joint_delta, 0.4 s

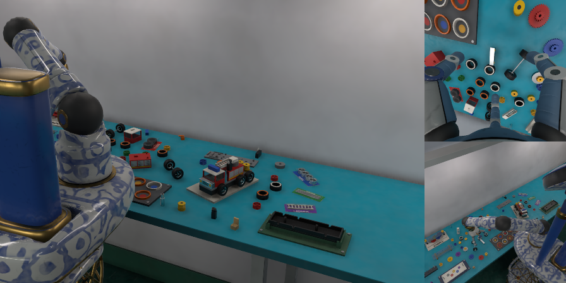R joints -68 58 -44 79 32 70 -43, 446 319 121, -10 -21 -97, 43 87 -23, 119, tips 0 -67 147, 59 34 147, -58 34 147. Torso joints 586. Base. Camera -916 -679 757, 88 29 -39, 33 -95 2

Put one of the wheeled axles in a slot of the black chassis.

R513555534454517476520501t500500500i500500500m500500500 B500500500
